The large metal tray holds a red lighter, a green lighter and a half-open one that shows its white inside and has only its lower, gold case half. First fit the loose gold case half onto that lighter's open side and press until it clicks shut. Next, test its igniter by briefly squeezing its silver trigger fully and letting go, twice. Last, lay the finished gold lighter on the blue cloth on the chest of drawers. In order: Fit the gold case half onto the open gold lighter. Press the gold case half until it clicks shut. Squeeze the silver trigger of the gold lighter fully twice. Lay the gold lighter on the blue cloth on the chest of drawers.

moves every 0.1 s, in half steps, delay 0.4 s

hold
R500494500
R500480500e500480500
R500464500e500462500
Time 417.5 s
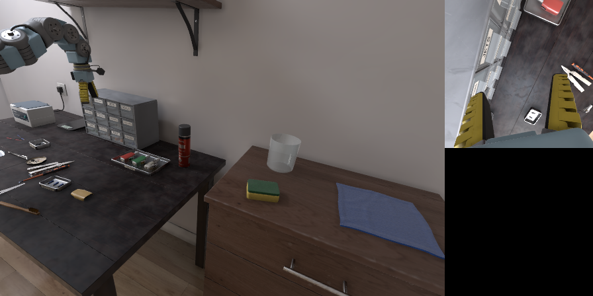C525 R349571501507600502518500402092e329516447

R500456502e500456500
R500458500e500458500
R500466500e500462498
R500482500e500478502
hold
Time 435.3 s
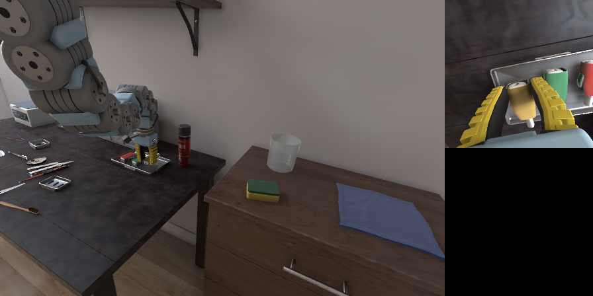C525 R427620453500600500407500537037e430552396

R482494482513494501500
R462488461525488502500
R447490441528484501500
R442490441528482501500
R439500433515480500500
R437508428501480498500
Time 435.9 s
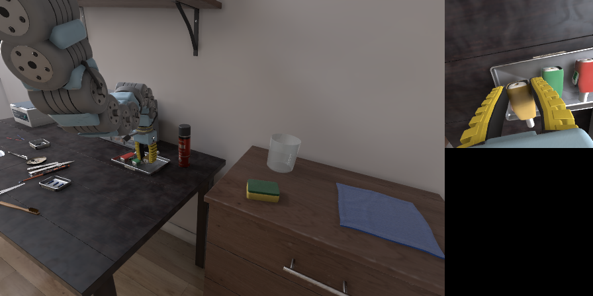C525 R425617452500600504406498535037e429553392

R439516438486480496500
R445526438472482495500
R460524455472486495500
R473520471480492496500e486500524
R485522483487496499500
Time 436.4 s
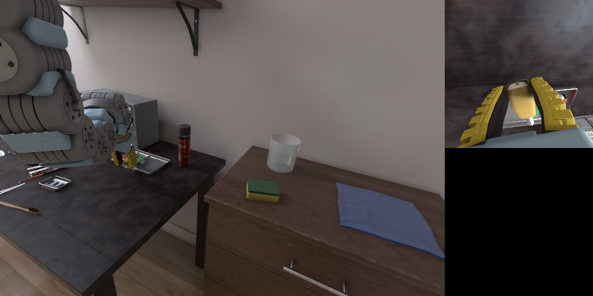C525 R409616434498598521402494518037e424558365

R492522492494496500500
R497520497
R500518500
R500514500
R499506502500500500520
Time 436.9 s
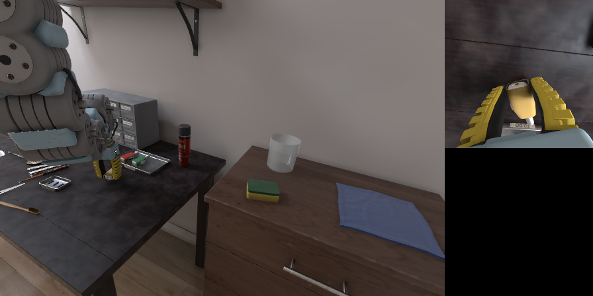C525 R399623423500600501400500508037e418558369

hold
R500500500
hold
hold
R500502520500496504500
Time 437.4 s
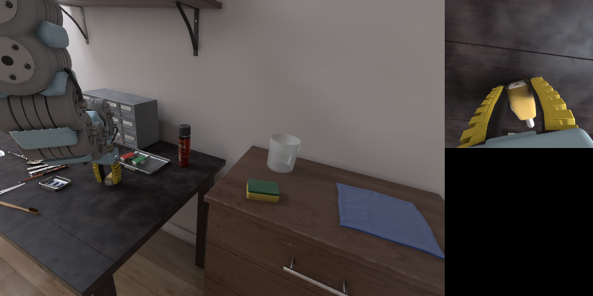C525 R399627423500600500400500507040e418559369

R503506540501488509500
R503504549502486512500
R503502540500486511500
R503502525
R502500510501498503500
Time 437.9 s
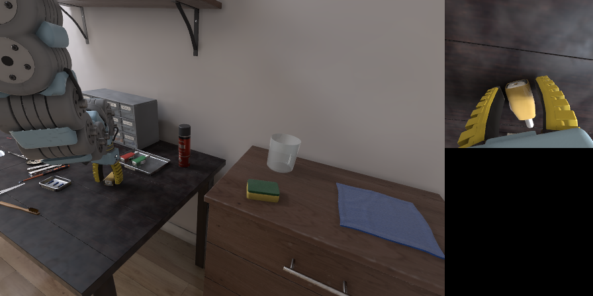C525 R399628424499600500400499505055e418559371

hold
hold
hold
hold
R500482500
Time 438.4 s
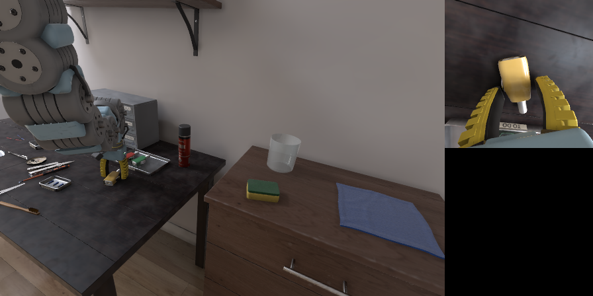C525 R400629433492600499400492496055e421559379

R498466499501500498500
R499470487500510494500
R498478478499520491500
R498488484499516493500
hold
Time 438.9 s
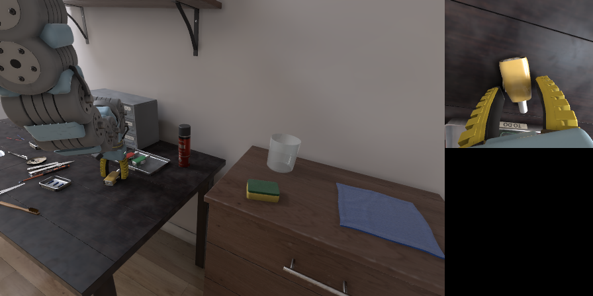C525 R400627433492600500400492496055e421558378

R501500498
R501500498498500499460
R500500500498500499460
R500500500500500500460
R500500500500500500464
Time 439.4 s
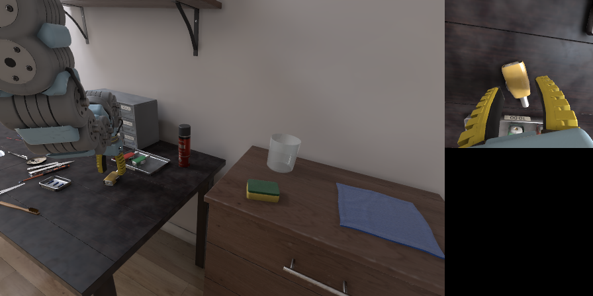C525 R400622430497600501400497506055e418557375

hold
hold
hold
R500506500
R498512499
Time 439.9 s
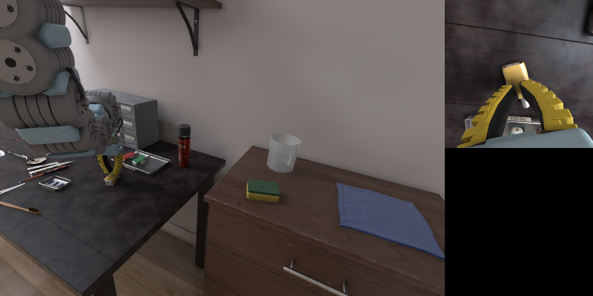C525 R400622430497600500400497506000e418557375

R498512499
R500508500
R500506500
R500506500
hold
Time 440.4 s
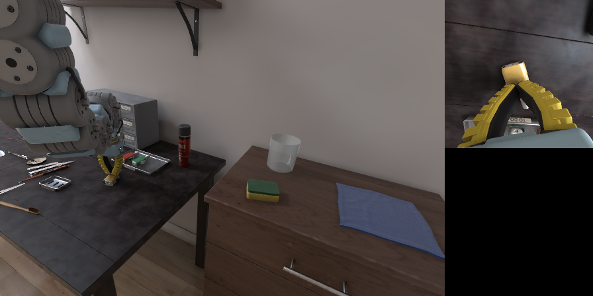C525 R400623430497600500400497506000e418557375

hold
hold
R500508500
R500510500
R500510500
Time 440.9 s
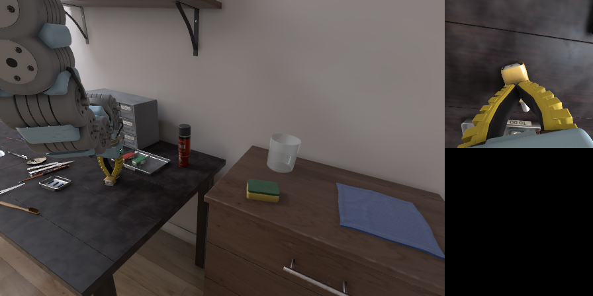C525 R400624430497600500400497506000e418558375

hold
R499502497
R499496497
R500490500
R502482501500500500540
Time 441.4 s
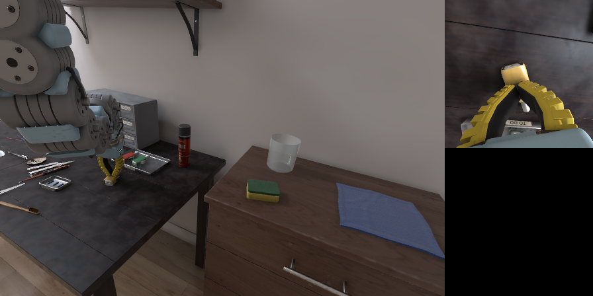C525 R400625430497600500400497506000e418558375

R500488500500500500540
R498498499500500500540
R500500500500500500540
hold
hold
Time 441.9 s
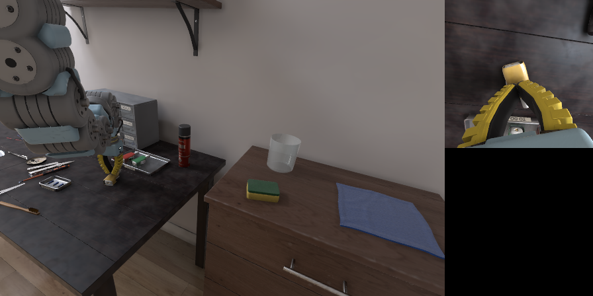C525 R400622430497600500400497506006e418557375

R499502502500498500500
R499512513500488506500
R500522522500478511500
R502526516501484507500
R501526509503494503500
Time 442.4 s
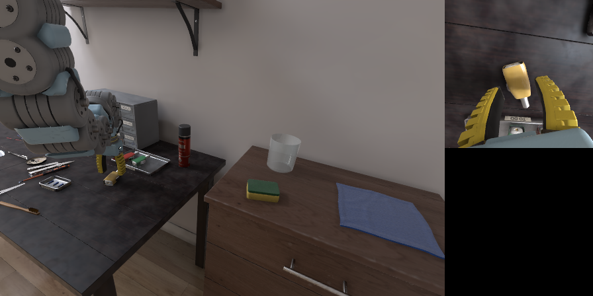C525 R400622430497600500400497506055e418557375

R499518502
hold
hold
hold
hold
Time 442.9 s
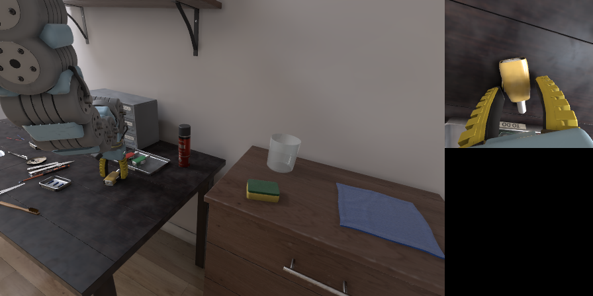C525 R400628433492600500400492495055e420558378

R501502503
hold
hold
R500500500500500500479
R500500500
hold
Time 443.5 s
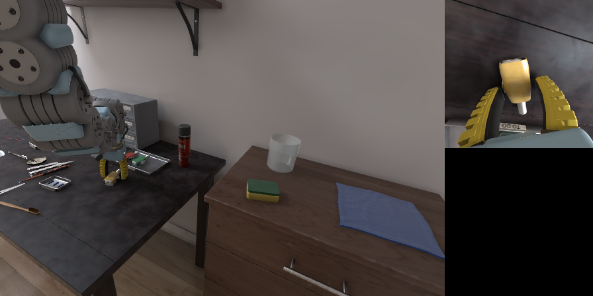C525 R400629433492600500400492495055e420559378

hold
hold
hold
R500500500500500500511
hold
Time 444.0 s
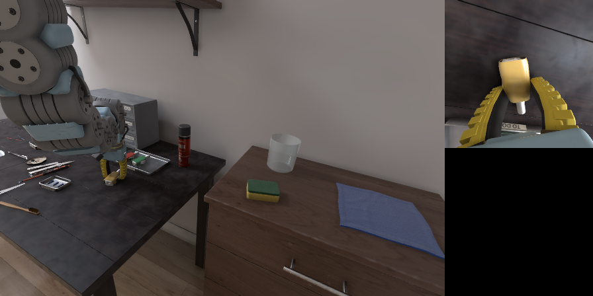C525 R400629433492600500400492495038e420559378

hold
hold
hold
hold
R500500500500500500484
